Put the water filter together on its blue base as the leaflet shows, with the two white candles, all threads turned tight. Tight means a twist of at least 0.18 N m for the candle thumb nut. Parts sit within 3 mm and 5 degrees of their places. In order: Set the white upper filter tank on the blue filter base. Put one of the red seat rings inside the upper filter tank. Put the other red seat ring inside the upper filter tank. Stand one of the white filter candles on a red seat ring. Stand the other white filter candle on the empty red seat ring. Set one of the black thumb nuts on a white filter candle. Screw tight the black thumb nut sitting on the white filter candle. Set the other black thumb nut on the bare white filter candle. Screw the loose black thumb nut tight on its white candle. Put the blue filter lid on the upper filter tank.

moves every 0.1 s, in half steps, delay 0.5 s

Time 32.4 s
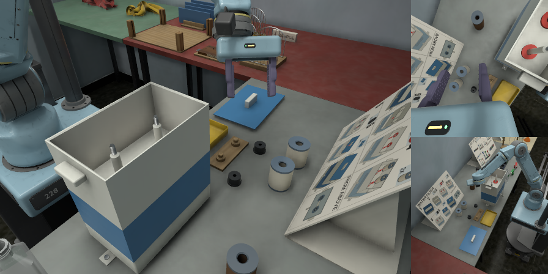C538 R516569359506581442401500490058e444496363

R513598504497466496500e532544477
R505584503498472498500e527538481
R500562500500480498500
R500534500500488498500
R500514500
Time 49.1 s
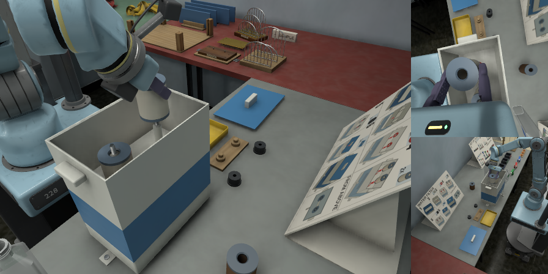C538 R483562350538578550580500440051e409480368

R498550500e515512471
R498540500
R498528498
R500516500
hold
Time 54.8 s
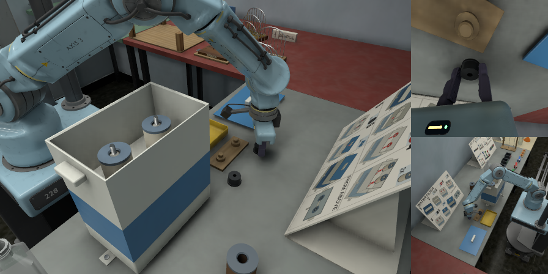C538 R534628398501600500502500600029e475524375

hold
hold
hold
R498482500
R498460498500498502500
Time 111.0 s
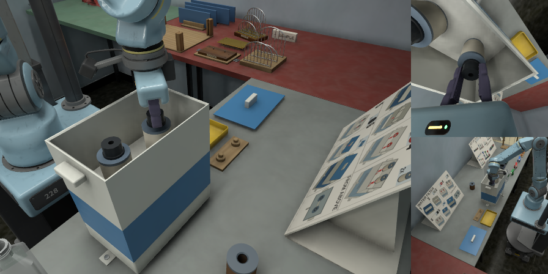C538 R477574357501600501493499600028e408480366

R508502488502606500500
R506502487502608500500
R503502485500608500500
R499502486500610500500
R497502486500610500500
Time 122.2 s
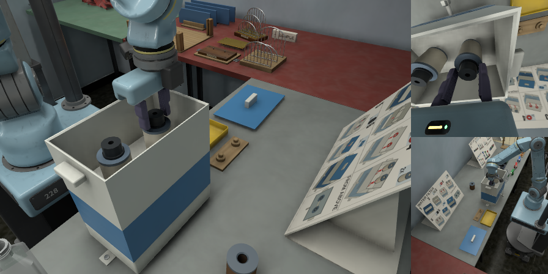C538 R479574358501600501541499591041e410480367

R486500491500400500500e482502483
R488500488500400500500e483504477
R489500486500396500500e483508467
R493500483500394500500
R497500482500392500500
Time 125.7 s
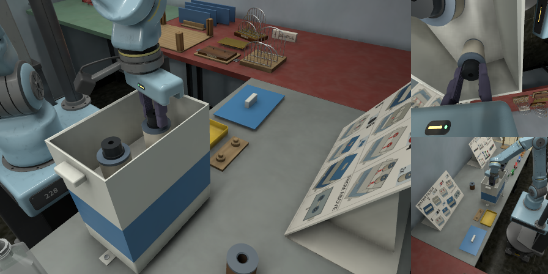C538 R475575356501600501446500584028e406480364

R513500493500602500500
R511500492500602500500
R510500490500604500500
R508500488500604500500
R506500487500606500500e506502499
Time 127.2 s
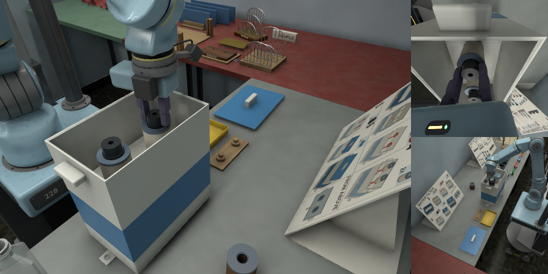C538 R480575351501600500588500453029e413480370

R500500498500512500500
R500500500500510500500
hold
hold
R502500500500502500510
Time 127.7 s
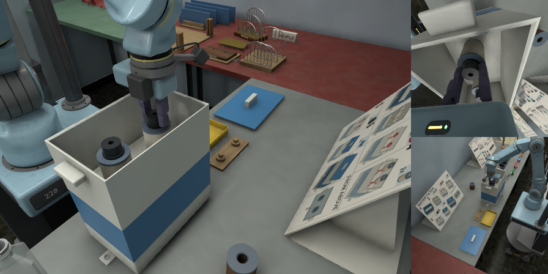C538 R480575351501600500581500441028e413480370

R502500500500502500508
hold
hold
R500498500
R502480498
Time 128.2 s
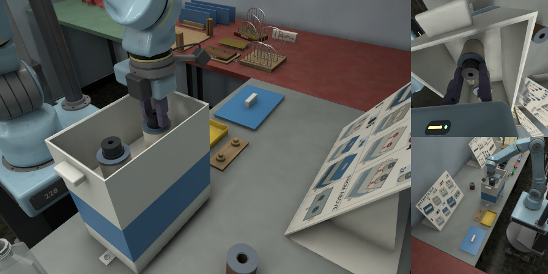C538 R480575351501600500578500438029e413480371

R504460499
R513446516504498497500
R526440538507498495500
R539458566509498494500
R552486588513498491500
R559510594514498489500
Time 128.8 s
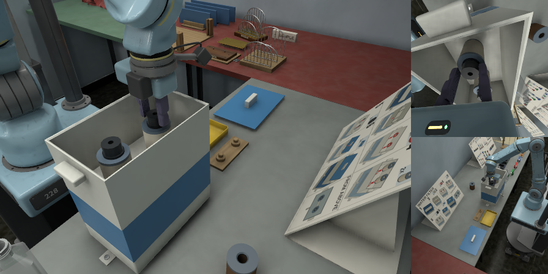C538 R480572351501600500578500437036e412480372

R559518594514498487500
R556532591516498487500
R554546589516498489500e549518480
R551556584514498489500e557522477
R550562580516498489500
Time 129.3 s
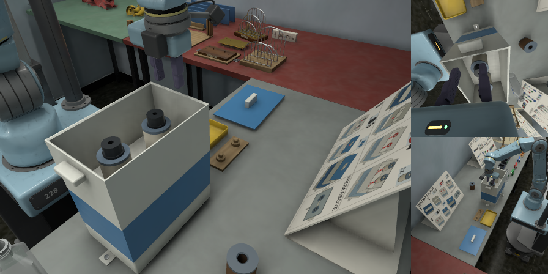C538 R490562366507599509579500439036e413480375

R548566580516498489500
R547566576514498489500
R546566579514498487500
R547566576516498487500
R546568579516498489500
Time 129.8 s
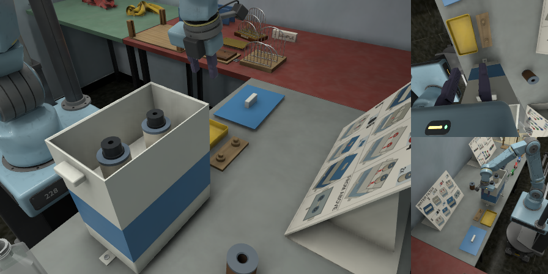C538 R505573391516596522580500440036e427485371

R548566578514498489500
R548566578514498489500
R545566575516498489500
R545564573516498489500
R542560569514498489500
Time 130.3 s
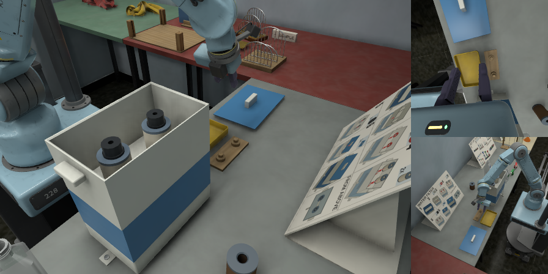C538 R518591412525590535581500441036e447496370

R533546555511500492500
R521532537507500495500
R510518518
hold
R500500500
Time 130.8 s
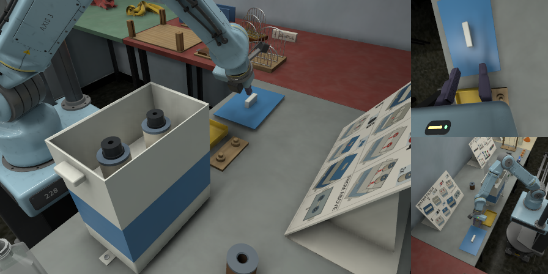C538 R531608432533582547582500443036e466513373

hold
R500502502500500500494
R502510508
R503520516500500498491
R504528522
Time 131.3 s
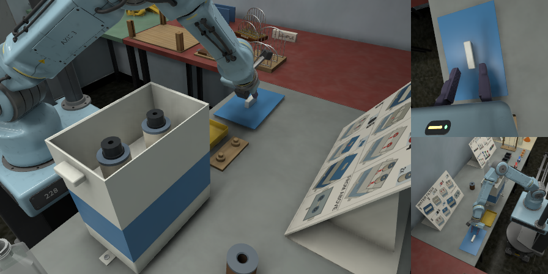C538 R535614439535579551582500443036e471518374

R505532526
R509532523500498500500
R510528520
R507522515
R501516514500500500497
R500508508
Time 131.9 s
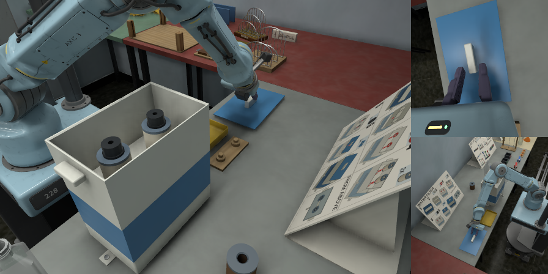C538 R535618443536578551582499443027e474522378

hold
hold
R500500500500500500485
hold
hold
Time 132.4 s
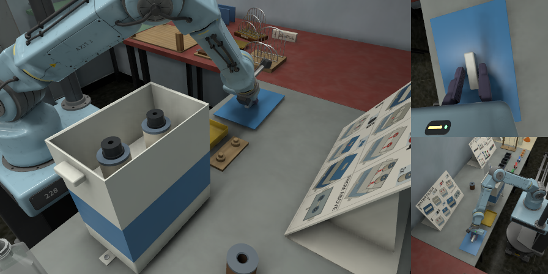C538 R537625448535578551583500444024e477527381

hold
hold
hold
R498480500
R495458497
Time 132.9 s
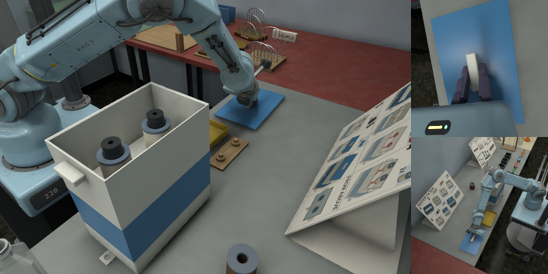C538 R537625448535578551583500444016e477527381

R485436485
R472426471
R459420457500502500500
R451424448
R450428444e434444442
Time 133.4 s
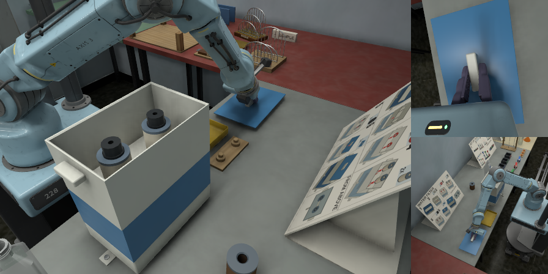C538 R536620448535578551583499444015e475523381

R450428444502500500500e431450440
R450428442e425448449
R449426445e418448455
R449428445500502500500e414454458
R450428444
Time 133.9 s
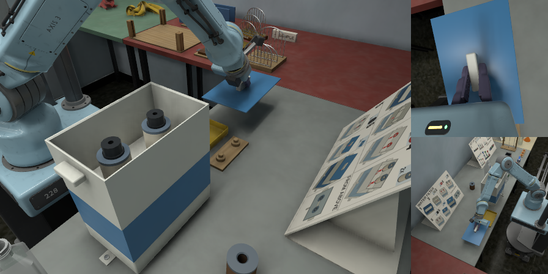C538 R526600436536578551582499443015e460506370

R449426445
R449428445
R450434444e404462498
R450440442e402460521
R453450446e413464533
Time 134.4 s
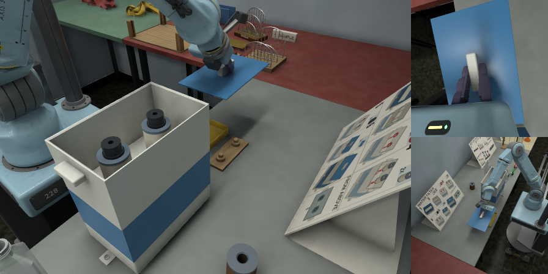C538 R512580421537578551581499442015e437493359

R457460447500502502500e424472541
R460468453e436476549
R463476458e451480552
R470484463502500500500e465484552
R473488467e474488556
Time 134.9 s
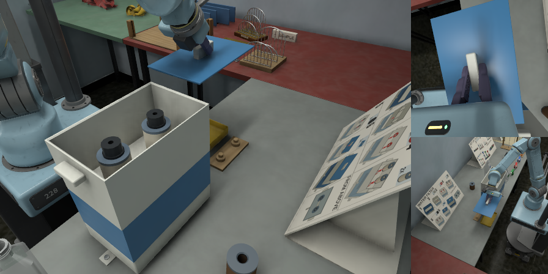C538 R498563405537578551581499442015e411482360

R473488467e485488578
R471492465
R468494459
R462494452500502500500
R457494447
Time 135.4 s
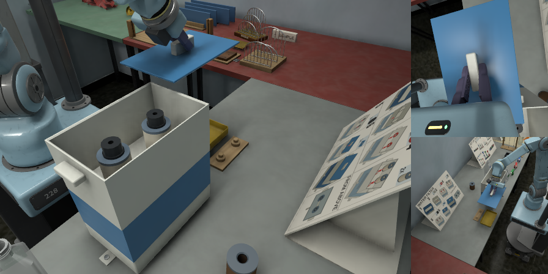C538 R488557394537578551581500441015e398477375

R449496439
R447500435
R457500445
R470500463
R484500481500500500500
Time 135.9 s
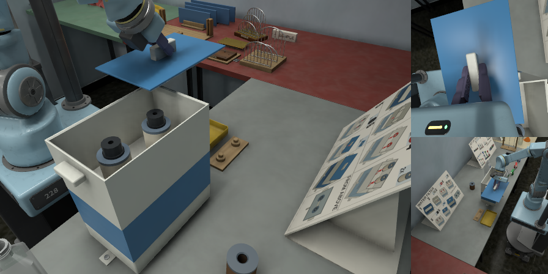C538 R479555382538578550581499441015e400476397

hold
hold
hold
R502500479
R505502454
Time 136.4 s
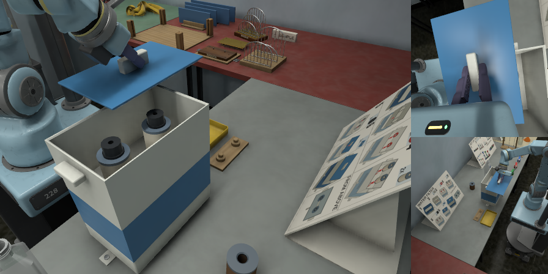C538 R469555370538578550581499441015e399476396

R509502429500502500500
R511502418
R511504412
R510506415
R507516442
R504526471498500500500
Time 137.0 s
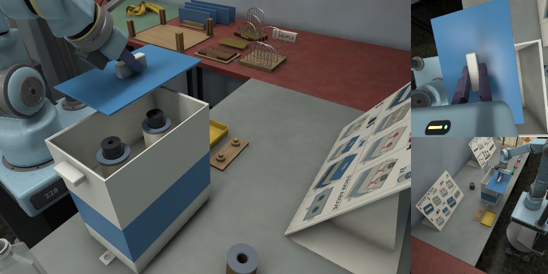C538 R470556364538578550581499441015e396476382

R502528489
R500522498
R498518500
R500514500
R500508500
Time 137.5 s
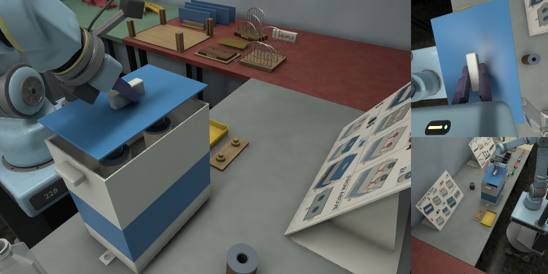C538 R472559344538578550580499440015e393480358

hold
hold
R500500500
hold
hold
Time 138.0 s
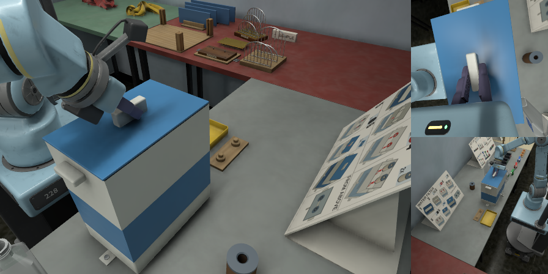C538 R472564343538578549580499440015e394481355

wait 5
R500500500500500500510
R500500500500500500508
hold
hold
R500496498
R499484494
R498468488
R493446485
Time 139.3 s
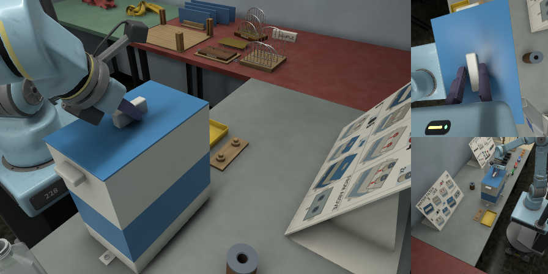C538 R472564343538578549580499440023e394482355

R489430486
R492422491
R497428494
R500446498
R500464500
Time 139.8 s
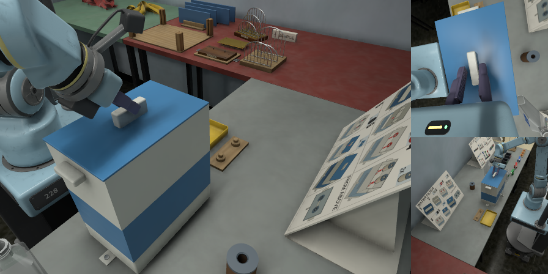C538 R471557341538578549580499440023e393480359

R500484500
R500496500
R500500500
hold
hold
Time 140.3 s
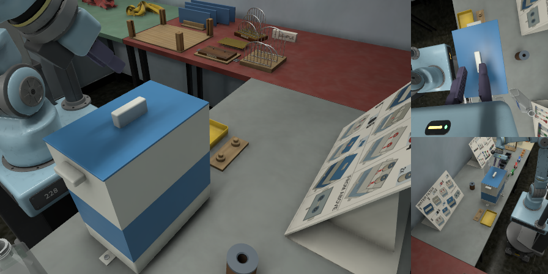C538 R470541339538578549580499440023e393478368

hold
hold
hold
hold
hold
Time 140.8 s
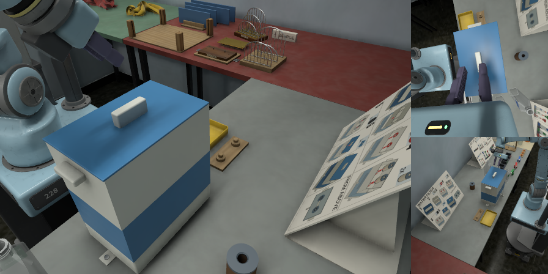C538 R470540339538578549580499440023e393478368

hold
hold
hold
hold
hold
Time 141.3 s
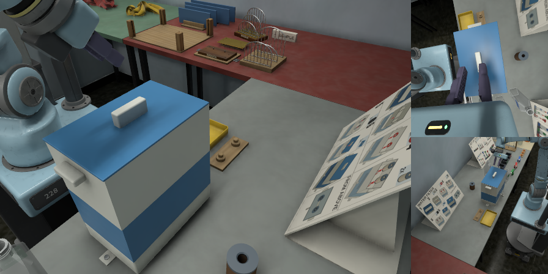C538 R470540339538578549580499440023e393478368

done
